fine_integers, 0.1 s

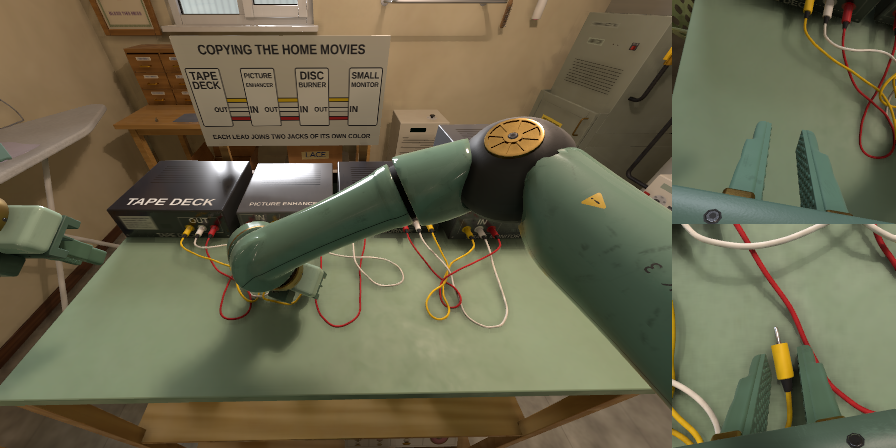R 488 62 15, 42 -18 -89, -38 -93 1, 22. L 426 366 173, 44 0 -90, 0 -100 0, 22. Base. Head 0 41. Camera 178 0 454, 75 0 -66, 0 -100 0
48837,6234,1532,29101,-5694,6976,2233,42587,36566,17268,30588,-63,7059,2163,0,0,0,-4,7218

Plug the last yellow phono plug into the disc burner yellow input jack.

48794,6234,1583,29178,-5738,6963,33,42590,36566,17261,30589,-63,7058,2163,9,0,-1,-11,7215
